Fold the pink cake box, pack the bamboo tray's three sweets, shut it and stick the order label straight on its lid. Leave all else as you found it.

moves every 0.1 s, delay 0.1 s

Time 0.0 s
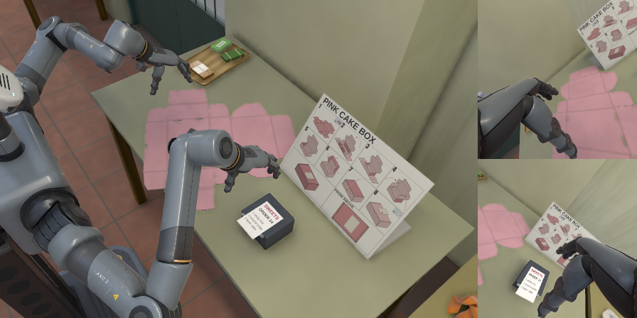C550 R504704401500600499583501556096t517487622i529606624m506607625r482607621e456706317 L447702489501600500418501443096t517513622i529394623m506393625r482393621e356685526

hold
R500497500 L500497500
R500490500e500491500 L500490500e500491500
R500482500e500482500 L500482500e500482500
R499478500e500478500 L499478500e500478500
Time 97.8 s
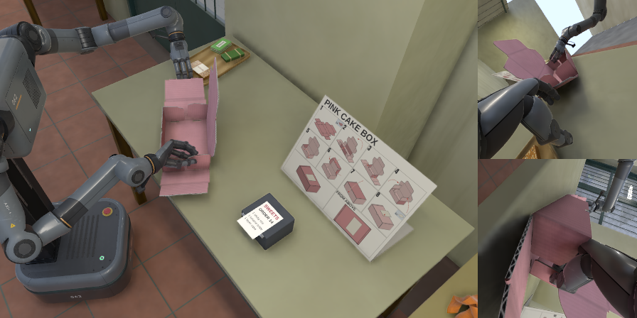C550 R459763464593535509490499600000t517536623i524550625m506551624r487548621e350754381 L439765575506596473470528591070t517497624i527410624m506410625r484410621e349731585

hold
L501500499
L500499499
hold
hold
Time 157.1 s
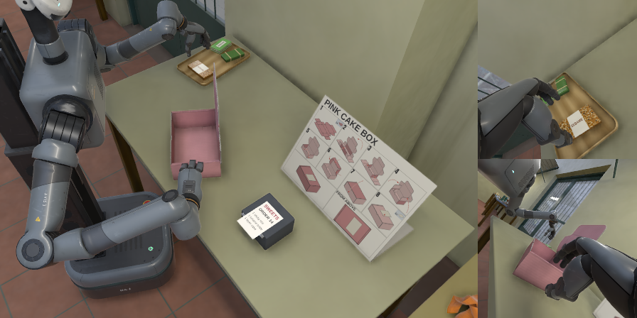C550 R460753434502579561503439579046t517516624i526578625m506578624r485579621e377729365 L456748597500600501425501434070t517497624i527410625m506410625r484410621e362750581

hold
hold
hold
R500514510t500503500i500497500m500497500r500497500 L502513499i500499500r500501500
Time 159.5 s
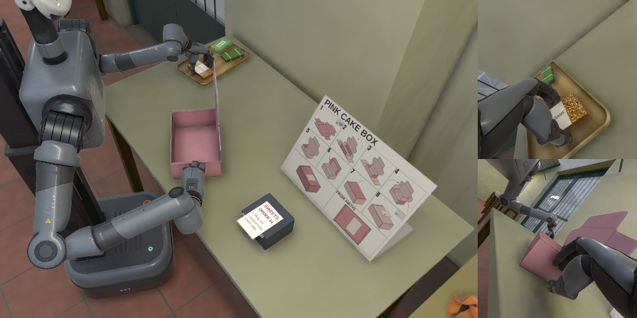C550 R460767446502579561503439579030t517524623i526570624m506570625r485571621e380735369 L458772597500600501424501434068t517495624i527411625m506411625r484411621e354753575

hold
Lm500499500
hold
Lt500498500i500503500m500503500r500502500
Lt500493500i500505500m500505500r501508500
Lt500496500i500505500r500505500
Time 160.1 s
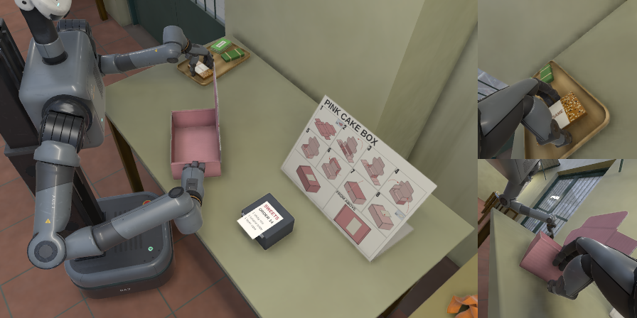C550 R460767446502579561503439579030t517524623i526570624m506570625r485571621e380735369 L458773597500600501425501434066t517495624i527413625m506412624r484412621e354753575

Lt500496500i500505500m500505500r500505500
Lt500496500i500505500m500505500r500504500
Lm500505500
Lt500496500
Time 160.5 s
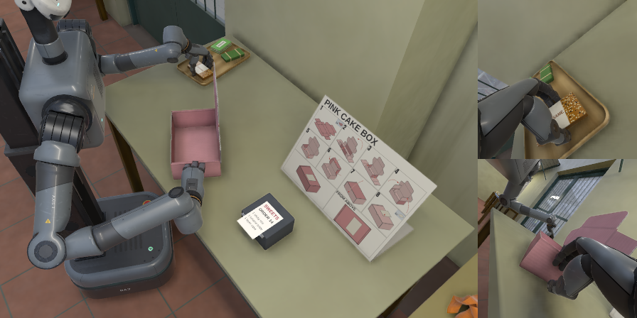C550 R460767446502579561503439579030t517524623i526570624m506570625r485571621e380735369 L458773596500600501425501434057t516492624i527419625m506418624r484419621e354753575

Lt501499500i500501500m500499500r500503500
Lt501495500i500503500m500501500r500505500
Lr500501500
Lt500494500i500503500r500501500
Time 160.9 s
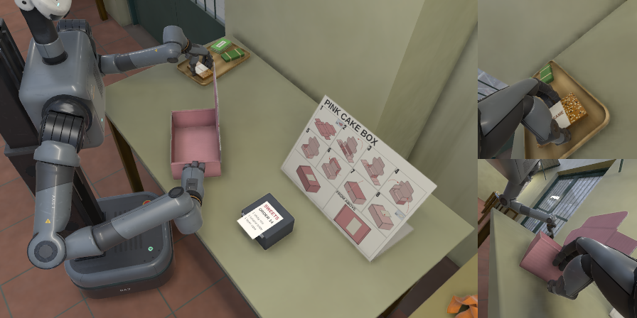C550 R460767446502579561503439579030t517524623i526570624m506570625r485571621e380735369 L458773597500600501424501434055t517491624i527420625m506419624r485421621e354753575

Li500503500
L499499500t500494500m500501500
L500490500
L500479501
L500473501
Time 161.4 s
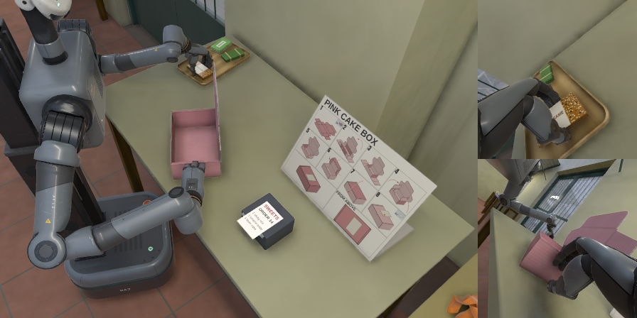C550 R460767446502579561503439579030t517524623i526570624m506570625r485571621e380735369 L458771596500600501425501434054t517491624i527420625m506420625r485421621e354753575

L500474499
L500484500e505496507
L500495500
R500500500 L500499500
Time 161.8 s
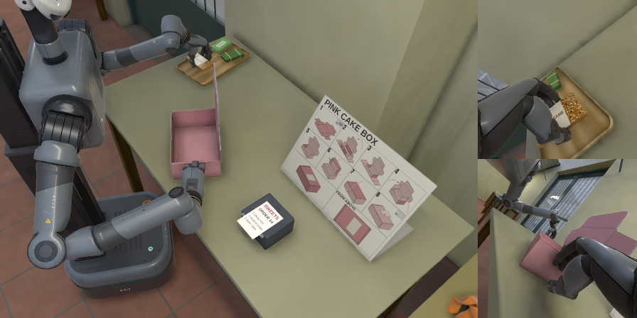C550 R460767446502579561503439579030t517524623i526570624m506570625r485571621e380735369 L458762597500600501425501434054t517491624i527420625m506420625r485421621e357752578

hold
hold
hold
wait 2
L500492498500508500500
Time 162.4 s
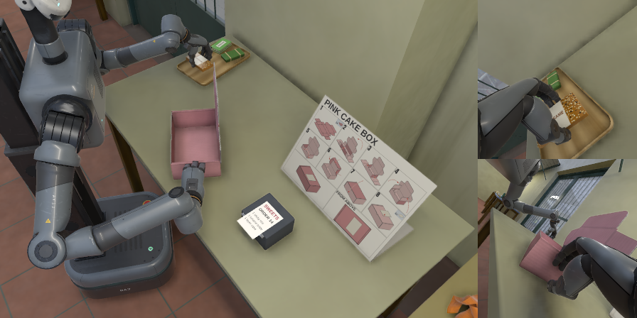C550 R460767446502579561503439579030t517524623i526570624m506570625r485571621e380735369 L458761597500600501425501434054t517491624i527420625m506420625r485421621e357752578

L500485496500516500500
L499482495500518500500
L499482494500518500500
L500484492500518500500
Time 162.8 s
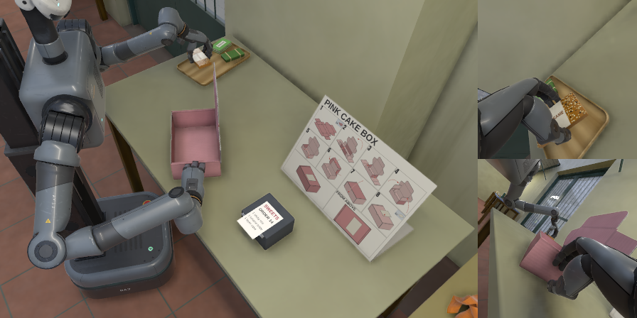C550 R460767446502579561503439579030t517524623i526570624m506570625r485571621e380735369 L458756595500600501414501450054t517491624i527420625m506420625r485421621e357750581

L500485490500518500500
L499485489500518500500
L499485487500518500500
L500486485500518500500
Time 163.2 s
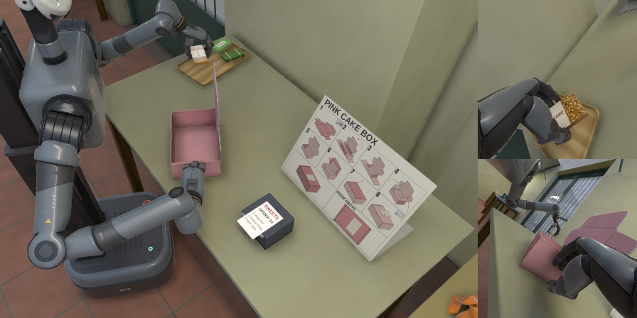C550 R460767446502579561503439579030t517524623i526570624m506570625r485571621e380735369 L458750591500600501403501475054t517491624i527420625m506420625r485421621e357747584

L500487484499518500500
L500488484499518500500
L499488483500518500500
L499488481500518500500
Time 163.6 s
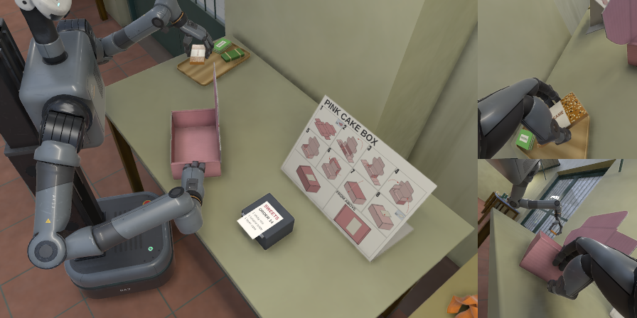C550 R460767446502579561503439579030t517524623i526570624m506570625r485571621e380735369 L458743583501600501400500507054t517491624i527420625m506420625r485421621e359745587

L499488481500518500500
L500489480500518500500
L500489479500518500500
L499489478500518500500
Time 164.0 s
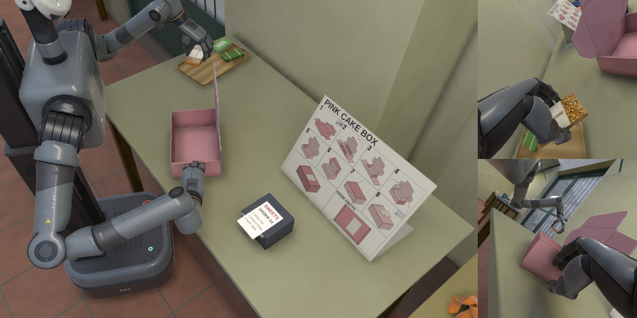C550 R460767446502579561503439579030t517524623i526570624m506570625r485571621e380735369 L458739574501600501406500534054t517491624i527420625m506420625r485421621e363743589

L498489477500518500500
L498489476499518500500
L498490475499519501500
L498490474500519501500
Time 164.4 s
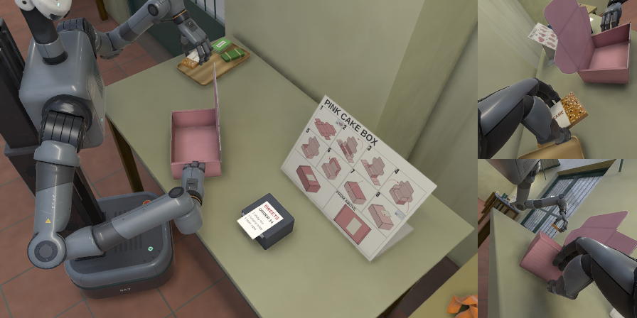C550 R460767446502579561503439579030t517524623i526570624m506570625r485571621e380735369 L457734564501600501419500559054t517491624i527420625m506420625r485421621e369741591

L497490473500518500500
L496491471500518500500e512489508
L495493469500518500500e511486510
L493497467499518500500
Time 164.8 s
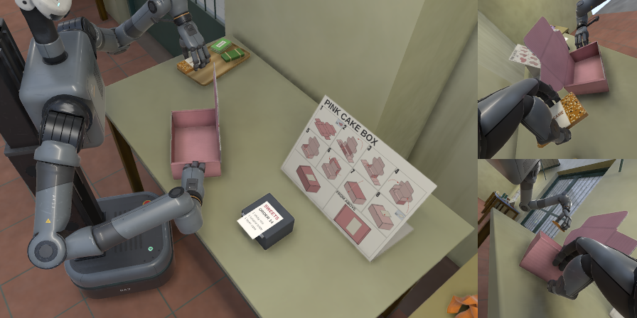C550 R460767446502579561503439579030t517524623i526570624m506570625r485571621e380735369 L456730551500600501439499579054t517491624i527420625m506420625r485421621e376737593

L491501465499518500500
L492504461500518500500
L494505457500518500500
L498506453499517500500
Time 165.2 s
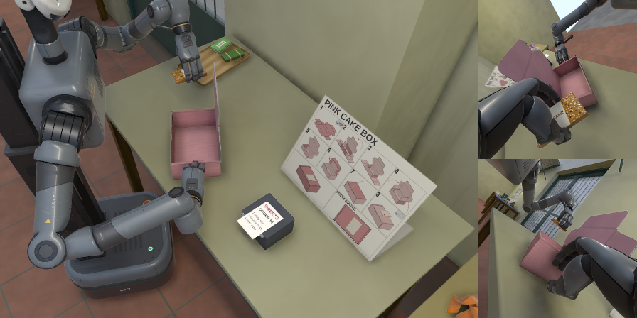C550 R460767446502579561503439579030t517524623i526570624m506570625r485571621e380735369 L453731535501600501463499593054t517491624i527420625m506420625r485421621e383735594

L501506451499516500500
L503506450500514500500
L505505449500511500500t499494500m500502500r500502499e535502478
L506505449499508500500e534503475
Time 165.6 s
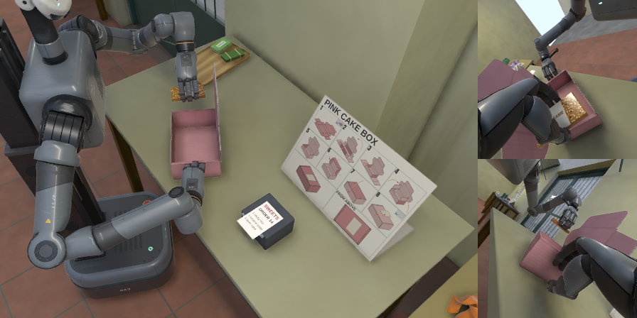C550 R460767446502579561503439579030t517524623i526570624m506570625r485571621e380735369 L453734513500600501486499599054t517491624i527420625m506420625r485421621e397735588

L507505450499506499500e531501474
L508507451499504499500
L508509451
L507517454499498500500
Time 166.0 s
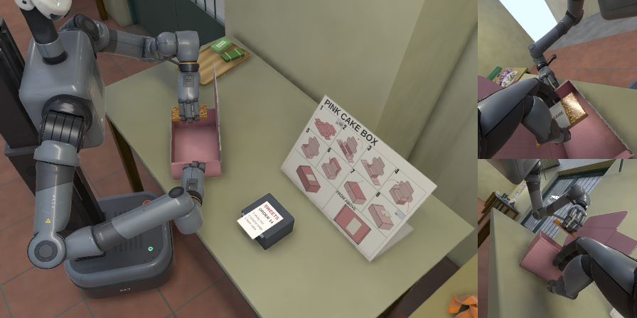C550 R460767446502579561503439579030t517524623i526570624m506570625r485571621e380735369 L456737491500600501495499600054t516491624i527420625m506420625r485421621e411735577

L507525460500496500500
L505534473499496499500
L503540486499497499500
L501543495
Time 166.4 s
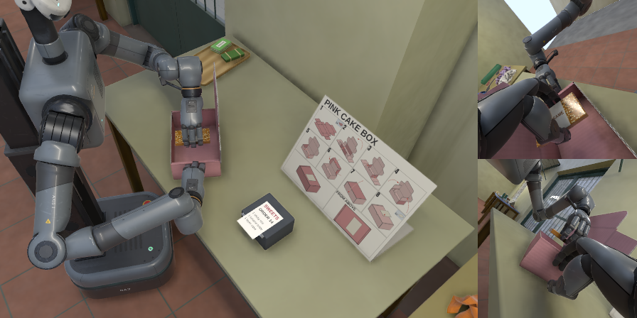C550 R460767446502579561503439579030t517524623i526570624m506570625r485571621e380735369 L459747476500600501491499600054t516491624i527420625m506420625r485421621e416737568

L501542499
L500537501
L500530501
L500523500
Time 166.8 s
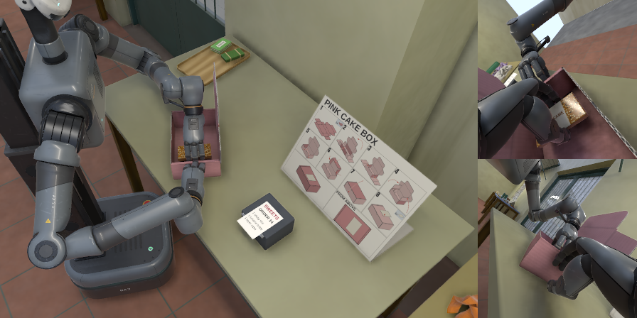C550 R460767446502579561503439579030t517524623i526570624m506570625r485571621e380735369 L459767475500600501490499600054t516491624i527420625m506420625r485421621e410743568

L500517500
L500509500
hold
hold
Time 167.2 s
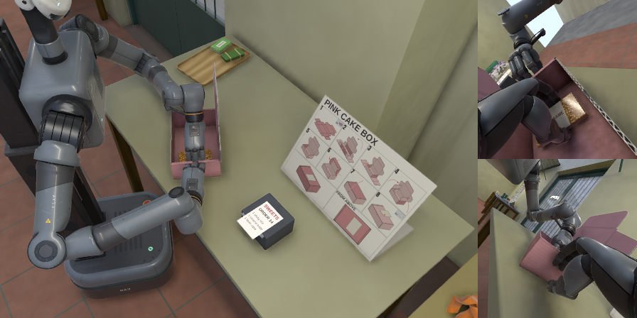C550 R460767446502579561503439579030t517524623i526570624m506570625r485571621e380735369 L459773475501600501490499599054t516491624i527420625m506420625r485421621e407745568

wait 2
Lt501497500i500502500m500501500r500501500
L500499500t499500500i500501500m500501500r500501500
L500498500t500501500i500499500m500499500r500499500
Lt500501500i500498500m500498500r500498500
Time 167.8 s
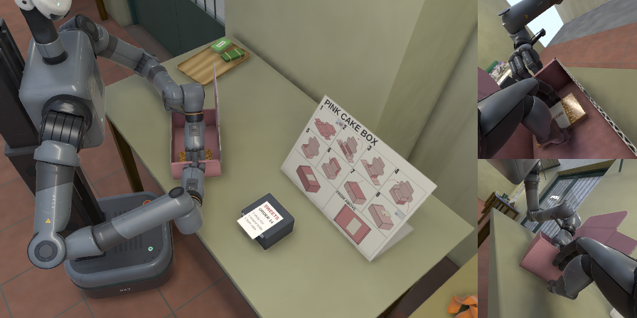C550 R460767446502579561503439579030t517524623i526570624m506570625r485571621e380735369 L459773475501600501490499599055t516491624i527420625m506420625r485421621e407745568

L500498500t500502500i500497500m500497500r500497500
L500498500t500503500i500497500m500496500r500497500
Li500496500m500495500r500495500
Lt501500500i500496500
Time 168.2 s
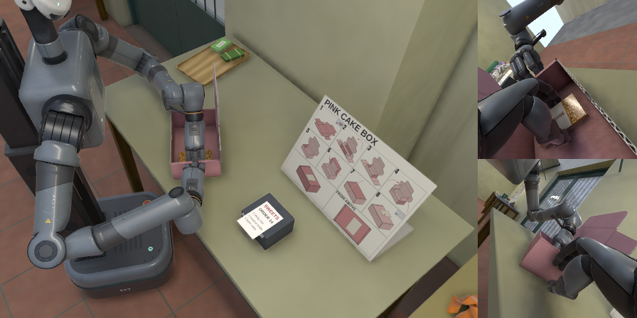C550 R460767446502579561503439579030t517524623i526570624m506570625r485571621e380735369 L459772475501600501490499599061t516494624i527417625m506416625r484417621e407744568

Lr500497500
Li500499500
L500497500t500498500i500502500m500503500r500503500
L500486500t500496500i500504500m500505500r500504500
L500472500t500496500i500504500e507496498
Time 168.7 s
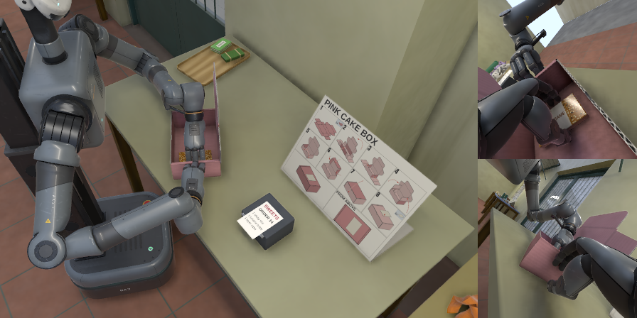C550 R460767446502579561503439579030t517524623i526570624m506570625r485571621e380735369 L459772475501600501490499599063t517494624i527414625m506414625r484415621e408744568

L500459501t500496500i500503500r500502500
L499451501t500497500
L499449503t501489499i500506499m500504499
L499451507t500499500i500501500m500501500
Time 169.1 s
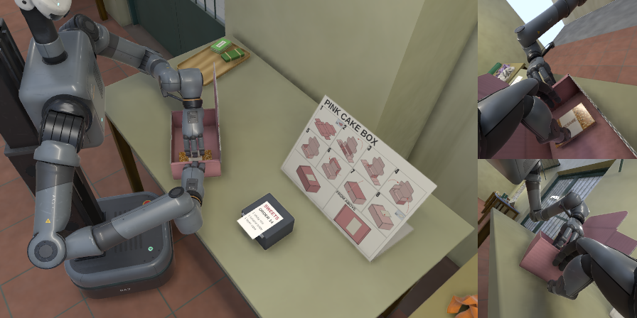C550 R460767446502579561503439579030t517524623i526570624m506570625r485571621e380735369 L459755475501600500490500599054t517489624i527418625m506418625r484418621e413741567

L497459520i500499500m500499500
L495470534
L494486544
L493500550500499500500e471506527
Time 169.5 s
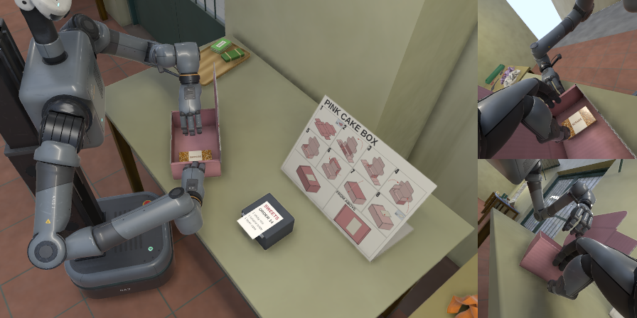C550 R460767446502579561503439579030t517524623i526570624m506570625r485571621e380735369 L458737484501600500490500599052t517487624i527419625m506419624r484418621e416735572

L493507552500498501500
L494509552500498501500
L495510551500498500500
L495511551501497500500
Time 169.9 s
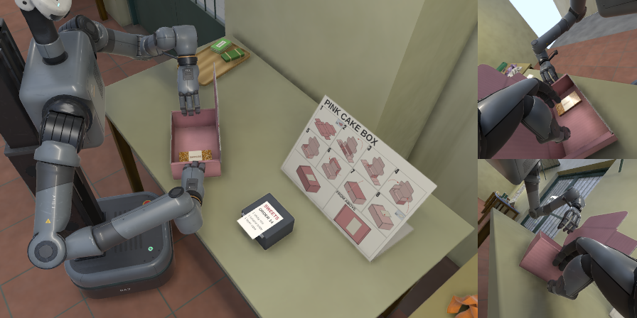C550 R460767446502579561503439579030t517524623i526570624m506570625r485571621e380735369 L455737503501600500488500599052t517488624i527419625m506418624r484418621e401737584

L496510552501497501500
L497510552501496501500e464500513
L497510551500495501500e466501509
L497510551500495500500e468499508
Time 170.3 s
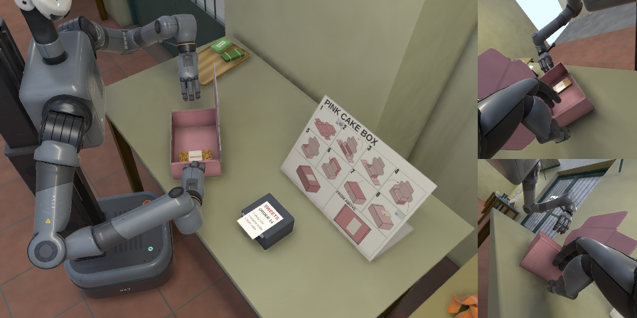C550 R460767446502579561503439579030t517524623i526570624m506570625r485571621e380735369 L453741526501600500484500599053t517488624i527419625m506418624r484418621e385737592

L499510552501495500500e471497507
L500510551501494501500e476497505
L501509551501493501500
L503509551501493500500
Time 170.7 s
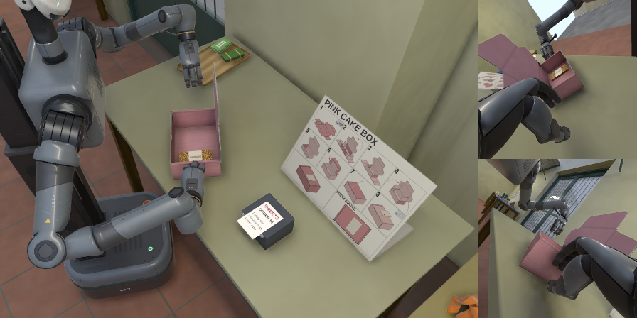C550 R460767446502579561503439579030t517524623i526570624m506570625r485571621e380735369 L452746551501600500475500597053t517488624i527419625m506418624r484418621e372736594

L506508551501493500500
L508507551500492500500
L510506550500491500500
L512506549501491500500
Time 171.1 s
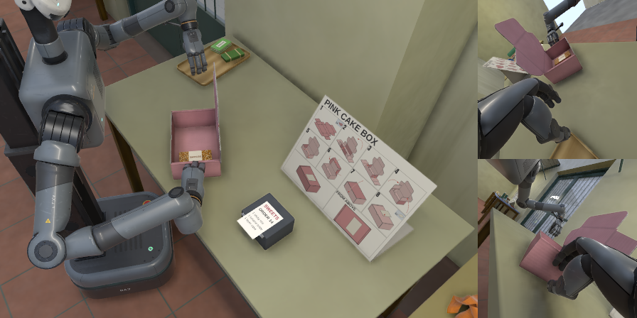C550 R460767446502579561503439579030t517524623i526570624m506570625r485571621e380735369 L454750574501600500464500593053t517488624i527419625m506418624r484418621e367735596

L514506549501491500500
L515505549501490500500
L516505549501489500500
L517505548501489500500
